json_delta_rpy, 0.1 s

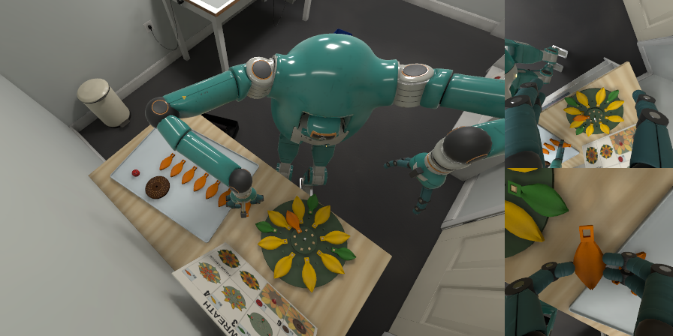R 403 -251 843, 0 -1 -100, 21 -98 1, 36, tips 0 -27 129, 12 26 130, -12 27 130. L 359 223 1058, 0 1 -100, 93 36 0, 126, tips 0 75 145, 12 -74 147, -12 -74 147. Base. Camera 651 -150 1711, -42 -10 -90, -13 99 -5

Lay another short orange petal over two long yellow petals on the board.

{"right": {"position": {"x": 10.3, "y": 24.5, "z": -1.9}, "rotation": {"roll": 0.1, "pitch": 0.1, "yaw": 12.2}, "grip": 0.17}}
